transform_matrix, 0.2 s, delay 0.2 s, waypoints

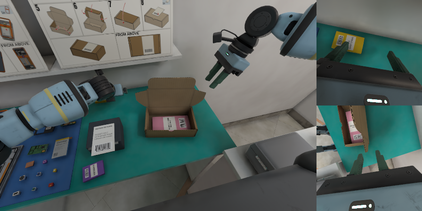R 529 -302 196, 5 38 -92, 99 -12 0, 35. L 709 95 51, 67 -3 -74, -2 -100 1, 109. Base. Head -13 49. Camera 192 -18 504, 64 -15 -75, -22 -97 0
right matrix: 0.109 0.993 0.050 0.529 0.915 -0.120 0.384 -0.302 0.387 0.003 -0.922 0.196; gripper: 0.035
left matrix: 0.740 -0.023 0.672 0.709 -0.007 -1.000 -0.026 0.095 0.673 0.014 -0.740 0.051; gripper: 0.109
base: 0.000 0.000 0.000
head: -0.225 0.850

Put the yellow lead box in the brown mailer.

right matrix: 0.112 0.992 0.053 0.528 0.916 -0.124 0.382 -0.302 0.385 0.006 -0.923 0.196
left matrix: 0.740 -0.019 0.672 0.709 -0.005 -1.000 -0.023 0.137 0.672 0.014 -0.740 0.044
